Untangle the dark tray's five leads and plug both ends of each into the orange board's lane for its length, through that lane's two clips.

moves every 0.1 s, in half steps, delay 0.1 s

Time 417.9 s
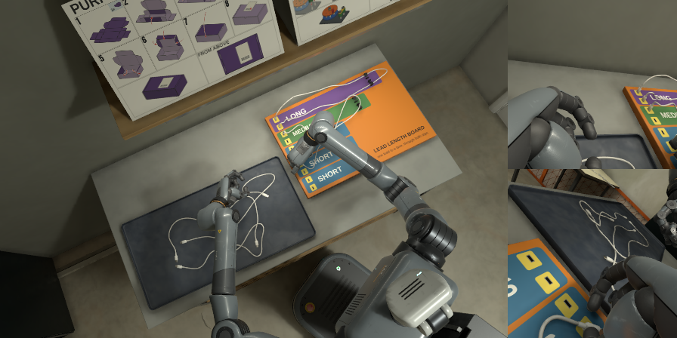C572 R524867375493600494427491432010t517527609i525563609m506543568r487541560e608837341 L474843350572564527548482414009t517472607i526436609m506456575r487460566e470796228

Rm500501505r500499505
hold
hold
R501476502
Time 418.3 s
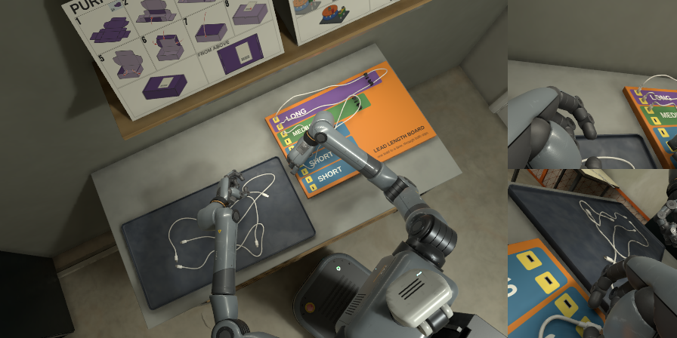C572 R524867375493600494427491432010t517528607i526565610m506544574r487540566e608837341 L474843350572564527548482414009t517472607i526436609m506456575r487460566e470796229

R504452507t500498500i500502499e492492508
R509446512498508500500
R517452516492520498500
R529458525486536499500
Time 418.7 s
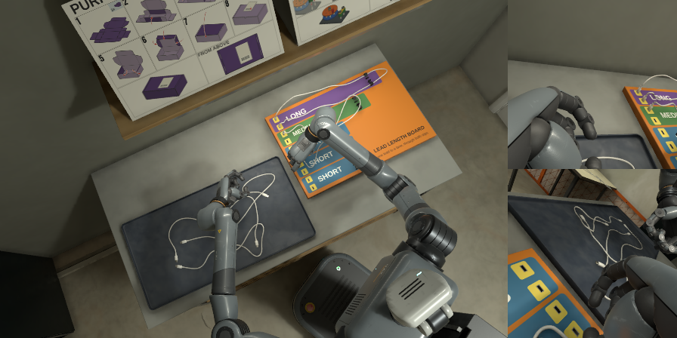C572 R525860376493600494427491432012t517527607i526566609m506544575r487540567e608836342 L474843350572564527548482414009t517472607i526436609m506456575r487460566e470796229

R540462532480552497500
R544464533476558496500
R546464533476558496500
R546464533478558499500
